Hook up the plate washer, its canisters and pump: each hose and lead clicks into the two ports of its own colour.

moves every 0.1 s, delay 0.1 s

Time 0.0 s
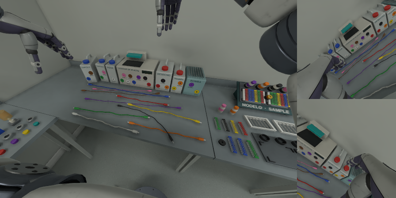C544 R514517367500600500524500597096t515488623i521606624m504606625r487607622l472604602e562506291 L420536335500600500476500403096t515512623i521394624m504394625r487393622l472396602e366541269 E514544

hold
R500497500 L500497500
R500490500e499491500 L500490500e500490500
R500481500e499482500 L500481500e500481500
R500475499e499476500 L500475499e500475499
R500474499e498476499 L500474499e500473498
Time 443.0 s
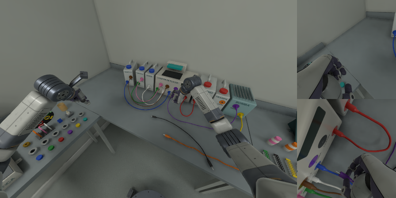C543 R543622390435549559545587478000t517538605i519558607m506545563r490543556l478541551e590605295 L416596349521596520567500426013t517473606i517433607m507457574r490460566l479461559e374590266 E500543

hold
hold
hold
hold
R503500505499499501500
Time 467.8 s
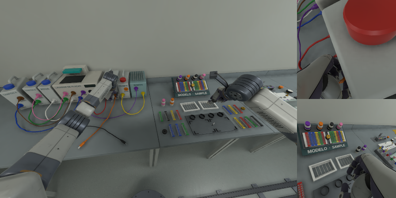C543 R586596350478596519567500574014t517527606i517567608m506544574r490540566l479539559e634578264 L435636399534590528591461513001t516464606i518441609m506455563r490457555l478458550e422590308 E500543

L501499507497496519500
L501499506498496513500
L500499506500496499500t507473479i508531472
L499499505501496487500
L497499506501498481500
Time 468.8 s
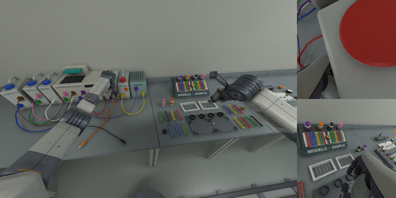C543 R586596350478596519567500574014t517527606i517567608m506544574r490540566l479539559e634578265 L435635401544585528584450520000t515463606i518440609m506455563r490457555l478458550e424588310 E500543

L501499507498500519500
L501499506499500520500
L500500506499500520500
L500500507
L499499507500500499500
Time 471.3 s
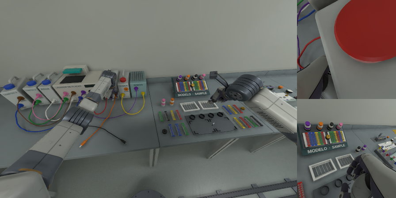C543 R586596350478596519567500574014t517527606i517567608m506544574r490540566l479539559e634578265 L435635402540587528586454521000t514462605i518439609m506455563r490457555l478458550e427587312 E500543

hold
hold
L498499506500500501500
L499499507500500507500
L500499507499500514500
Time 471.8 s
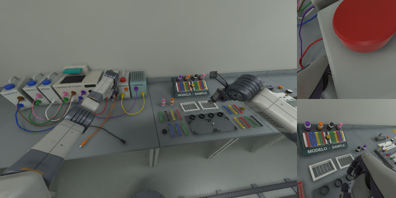C543 R586596350478596519567500574014t517527606i517567608m506544574r490540566l479539559e633578265 L435635402535590528589459522000t514462605i518439609m506455563r490457555l478458550e429586312 E500543

L501499507499501518500
L500499507499501518500
L499499507500500507500
L499499506501500493500
L498499506502500483500
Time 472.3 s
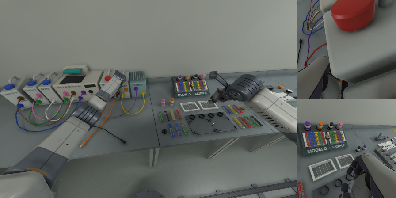C543 R586596350478596519567500574014t517527606i517567608m506544574r490540566l479539559e633578265 L434636402516595526595478522000t513461605i518438609m506455563r490457555l478458550e435584314 E500543

L497499506502501480500
L497499506502501480500
L498499506502501482500
L499499506501500494500
L500499506500500507500
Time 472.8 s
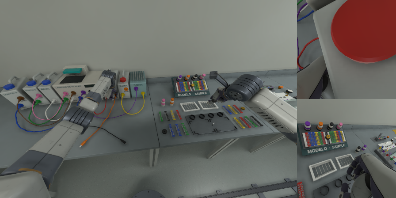C543 R586596350478596519567500574014t517527606i517567608m506544574r490540566l479539559e633578265 L435635402544585528584450521000t514461605i518439609m506455563r490457555l478458550e427587312 E500543

L501499507499500517500
L501499507499501519500
L501499506498501520500
L501498506499500518500
L500498506500500507500
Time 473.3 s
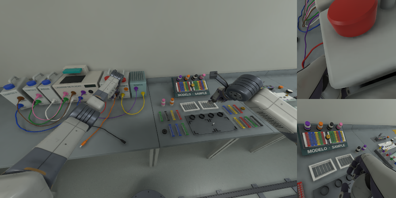C543 R586596350478596519567500574014t517527606i517567608m506544574r490540566l479539559e633578265 L434636403519595526594475522000t514461605i518438609m506455563r490457555l478458550e434584314 E500543

L499498506501501493500
L498498506502501483500
L498498506502501481500
L499498506502500487500
L499498506501500494500
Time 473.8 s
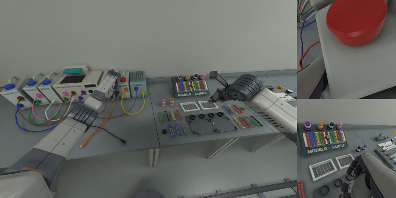C543 R586596350478596519567500574014t517527606i517567608m506544574r490540566l479539559e634578265 L435636403533590527589461521000t513461605i518439608m506455563r490457555l478458550e432585313 E500543

hold
hold
hold
L500498507500501507500
L501498507500501512500
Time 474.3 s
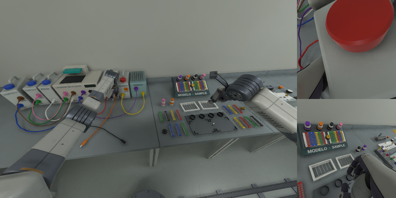C543 R586596350478596519567500574014t517527606i517567608m506544574r490540566l479539559e634578265 L435636403535590527589459522000t513461605i518438608m506455563r490457555l478458550e431585313 E500543

L501498507500501504500
L499498507501500493500
L499498507501500497500
L500497507500501507500
L500498507500501503500
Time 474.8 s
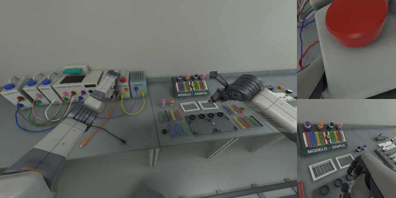C543 R586596350478596519567500574014t517527606i517567608m506544574r490540566l479539559e634578265 L435636403530591527591464522000t513461605i518438608m506455563r490457555l478458550e432585314 E500543

L500498506502501492500
L499498501502501490500
L500498497
L501498496
hold
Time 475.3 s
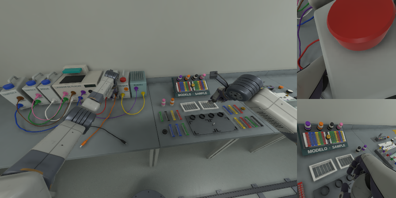C543 R586596350478596519567500574014t517527606i517567608m506544574r490540566l479539559e634578264 L435636402536589528589458521000t515461605i518438608m506455563r490457555l478458550e430587311 E500543

hold
hold
hold
L500499499
hold
hold
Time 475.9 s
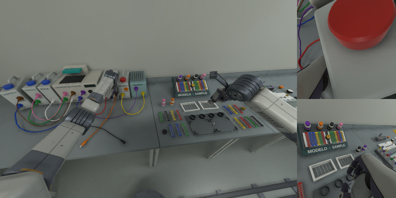C543 R586596350478596519567500574014t517527606i517567608m506544574r490540566l479539559e634578264 L435636401536589528589458520000t515461605i518438608m506455563r490457555l478458550e429588311 E500543

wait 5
Lt504481486i505525484
Lt501494497i501509497
L499498499t500501500i500499500
Lt500503500i500496500
Lt500505499i499494499r500500501
Lt501512502i499492499m500501505r500501502l501502503
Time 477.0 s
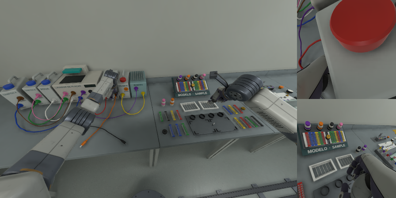C543 R586596350478596519567500574014t517527606i517567608m506544574r490540566l479539559e634578264 L435635401536589528589458520002t515463606i518437609m506455563r490457555l478458550e429588311 E500543

Lt501509502i499496499m500502507r500502506l501502506
Lt502505501i500501500m500501508r500504505l501503505
Li500503500m500500506r500502506l500501505
Lm500500504r500500504l500501504
Lm500500503r500499503l500500502
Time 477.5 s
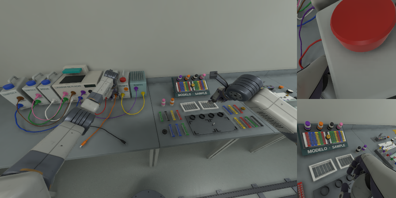C543 R586596350478596519567500574014t517527606i517567608m506544574r490540566l479539559e634578264 L435635401536589528589458521013t517473607i517433608m507457571r490460562l479461556e428588311 E500543

Lr500500502l500500502
L500499499r500500502
L498495497
L497490493500501500500r500500501l501500500
L496485488500504500500
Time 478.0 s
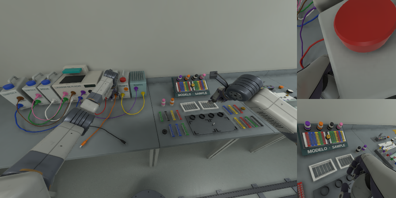C543 R586596350478596519567500574014t517527606i517567608m506544574r490540566l479539559e633578264 L434634400535589528589458521012t517473607i517433608m507457574r490459566l478461560e428588310 E500543

L496481483500508501500
L497479479500512502500
L499479477501516503500
L501482477501518503500
L503486477501519503500
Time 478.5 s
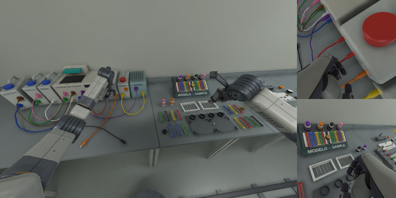C543 R586596350478596519567500574014t517527606i517567608m506544574r490540566l479539559e634578264 L433624391537590522592462503012t517473607i517433608m507457574r490460566l479461559e418594305 E500543

L504489477500520504500
L505491476501520504500
L507493476501519503500
L508495476502519503500e479505484
L509497475502520503500
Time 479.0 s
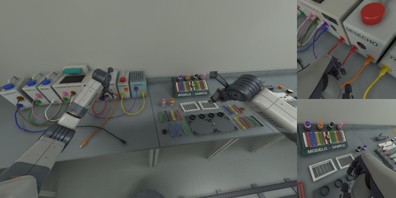C543 R586596350478596519567500574014t517527606i517567608m506544574r490540566l479539559e634578264 L436619378537592511590468471012t517473607i517433608m507457574r490460566l479461559e408598297 E500543

L509498475502520503500
L509499475502519502500
L509500475502519502500
L509500475502520502500
L510500475502520502500
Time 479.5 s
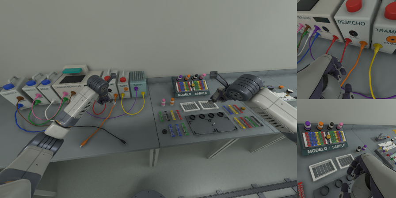C543 R586596350478596519567500574014t517527606i517567608m506544574r490540566l479539559e633578264 L441619365534594503576474441012t517473607i517433608m507457574r490460566l479461559e398600289 E500543

L510500475503520502500
L510500475503519501500
L510500475503519501500
L509500475503520501500
L509500475504520501500
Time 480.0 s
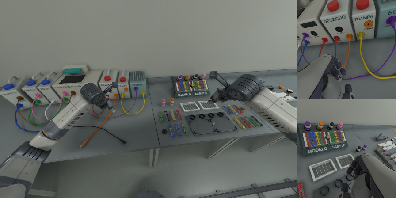C543 R586596350478596519567500574014t517527606i517567608m506544574r490540566l479539559e634578264 L445619352531595497553480417012t517473607i517433608m507457574r490460566l479461559e390601280 E500543

L509501475504519500500e482494481
L510501475503519500500e483493482
L510500475503520500500
L510500475503520500500
L510501474503519500500
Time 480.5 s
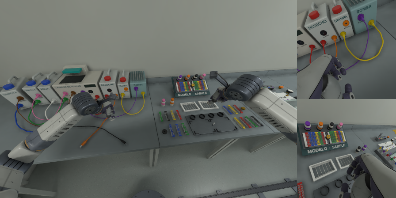C543 R586596350478596519567500574014t517527606i517567608m506544574r490540566l479539559e634578264 L450619340528596492521486403012t517473607i517433608m507457574r490460566l479461559e382599270 E500543

L510501474504519499500
L509501474504520499500
L509502475503520499500
L509504476503520498500
L509507477503519498500
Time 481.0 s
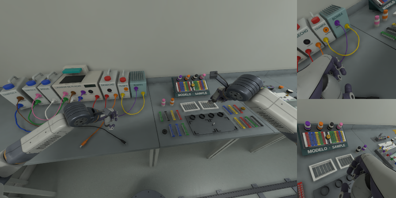C543 R586596350478596519567500574014t517527606i517567608m506544574r490540566l479539559e634578264 L455620327526596489487492401012t517473607i517433608m507457574r490460566l479461559e375595261 E500543

L508510479503519498500
L507516483503519498500
L505521487503518498500
L503524492502515498500
L501523495501512498500
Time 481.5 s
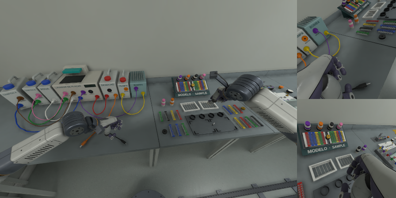C543 R586596350478596519567500574014t517527606i517567608m506544574r490540566l479539559e633578264 L459627318525596486456499410012t517473607i517433608m507457574r490460566l479461559e371592253 E500543

L501519498501508499500
L500514499501505499500
L500507500
hold
hold
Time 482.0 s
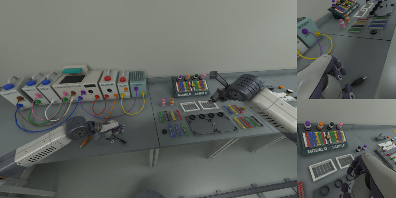C543 R586596350478596519567500574014t517527606i517567608m506544574r490540566l479539559e634578264 L459634317525596485447501415012t517473607i517433608m507457574r490460566l479461559e370592250 E500543

hold
hold
hold
L501500500
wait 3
L503504499t500497500i500502500
L506509497t501492497i502508497m500500499r500500499l500500499
L509516495t500496500i500504500m499500500r499500500l500501500
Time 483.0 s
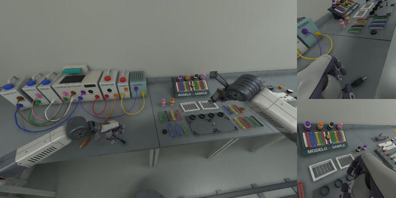C543 R586596350478596519567500574014t517527606i517567608m506544574r490540566l479539559e633578264 L459635316525596485447501415012t517472607i517434608m507457574r490460566l479461559e371593250 E500543

L510521495499499500500t501491496i502509496m500500499r500500499l500500499
L509521496t500501501i500499501m500500501r500500501l500500501
L506519497t500496498i501507498m500500499r500500499l500500499
L503514499t500504502i499496502m500500501r500500501l500500501
L501508500i499497502
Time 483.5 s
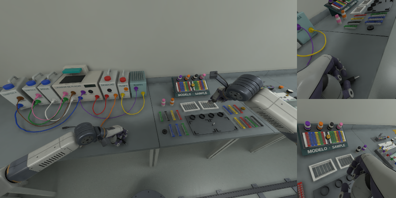C543 R586596350478596519567500574014t517527606i517567608m506544574r490540566l479539559e633578264 L464644314525595484447500415001t518465605i519441606m506457574r490460566l479461559e374599249 E500543

L500506499t500503502i499495502
L500502500
Li500499500
hold
Li500501500
Lt499495500i500505500
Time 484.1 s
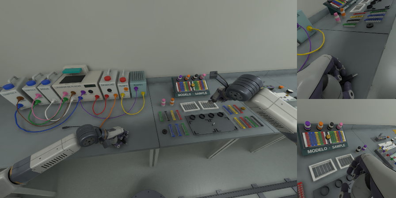C543 R586596350478596519567500574014t517527606i517567608m506544574r490540566l479539559e633578264 L464646314525596484447500415006t518468606i518437608m506457574r490460566l479461560e375600249 E500543

hold
Lt500496500i501505500
Lt501497497i501505497r500500499l500500499
Lt503485490i504516489m500500497r500500497l500500498
L500500500t504474481i506524480l501500497
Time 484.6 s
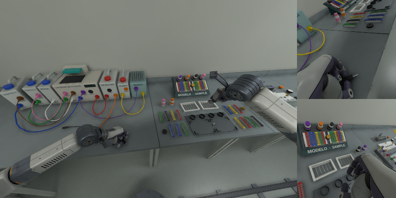C543 R586596350478596519567500574014t517527606i517567608m506544574r490540566l479539559e633578264 L464646314525596484447500415001t518465606i518442608m506457574r490460566l478461559e374600249 E500543

Lt504472479i506525479m500500497r500500497
L500500500t504472479i507526479m500500497r500500497l501499497
L500501500m500500497r500500497
L500502500i507527479m500500497r500500497l500500498
Lm500500497r500500497l500500498
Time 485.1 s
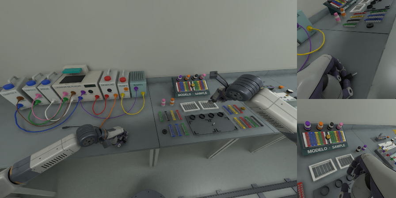C543 R586596350478596519567500574014t517527606i517567608m506544574r490540566l479539559e633578264 L464646314525596484447500415000t518462605i518442607m506457569r490460561l479460555e375600249 E500543

hold
L499498500i507528478m500500497r500499497l500499498
L499492501499498501500
L499485502499495501500
L499480503498492502500m500499498r499499499l500499498
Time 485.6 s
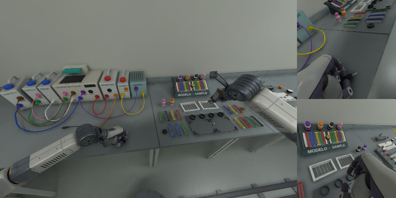C543 R586596350478596519567500574014t517527606i517567608m506544574r490540566l479539559e634578264 L463644314525596484449499414000t518462605i518442607m507457565r490459557l479459553e374600249 E500543

L498477504497488502500
L497475506495484502500
L496476509494482503500m500499499r500499499
L495478511494482503500
L493481514493482502500
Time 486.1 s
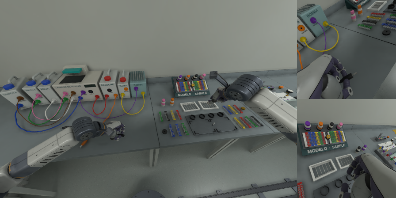C543 R586596350478596519567500574014t517527606i517567608m506544574r490540566l479539559e634578264 L462633317525595483472491405000t518462605i518442607m507455563r490458556l478459551e376600253 E500543

L491484516493481502500
L490488519493481501500
L489491521494481501500
L488493522493481501500
L487494523493481500500
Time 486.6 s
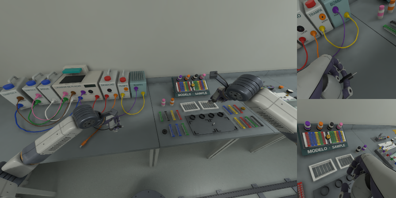C543 R586596350478596519567500574014t517527606i517567608m506544574r490540566l479539559e633578264 L457626326529594481504479402000t518462605i518442607m506455563r490458556l478459551e381603262 E500543

L488496522493481499500
L488498522494481499500
L487498522494481499500
L487498522494482499500
L487498522494481498500
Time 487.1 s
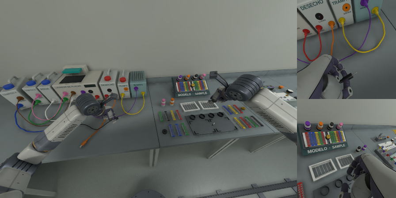C543 R586596350478596519567500574014t517527606i517567608m506544574r490540566l479539559e633578264 L451624337537591481535467412000t518462605i518442607m506455563r490458556l478459551e386604270 E500543

L488498523494481498500
L487498523494481497500
L487497522494481497500
L487498521495481496500
L487498522495481496500t503474480i507528477r500499500
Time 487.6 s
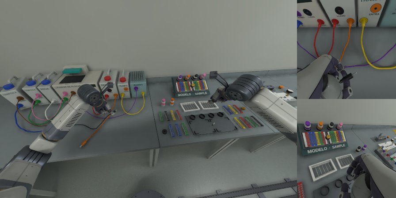C543 R586596350478596519567500574014t517527606i517567608m506544574r490540566l479539559e633578264 L445623349547587486559456432000t518462605i518442607m506455563r490458556l478459551e391604277 E500543

L487498522496481496500
L487498522496481496500e502491511
L487498521496481495500e498487510
L487497521497481495500e500490510
L487498521497481494500
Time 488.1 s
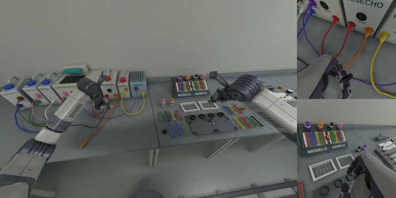C543 R586596350478596519567500574014t517527606i517567608m506544574r490540566l479539559e633578264 L439622360558582497574447458000t518462605i518442607m506455563r490457556l478459551e393602283 E500543

L487498521497481494500
L488498521498481494500
L488499521498481494500
L489500521499481494500
L489501521499481494500
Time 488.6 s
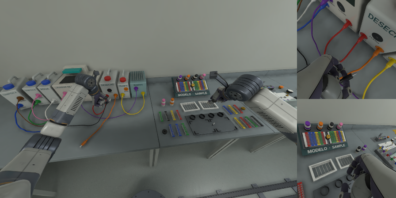C543 R586596350478596519567500574014t517527606i517567608m506544574r490540566l479539559e633578264 L433621372565575513576437486000t517462605i518442607m506455563r490457556l478459551e397600288 E500543

L490502520500482494500
L493503517500484495500
L495504513500487496500
L497504509500491497500
L498503505500495498500
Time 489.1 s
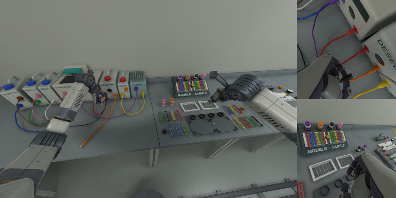C543 R586596350478596519567500574014t517527606i517567608m506544574r490540566l479539559e633578264 L429622381565569531571430507000t517462605i518442607m506455563r490457556l478459551e401600291 E500543

hold
hold
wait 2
L500500505499500500500
L499499511i507528476
L498498521498501500500
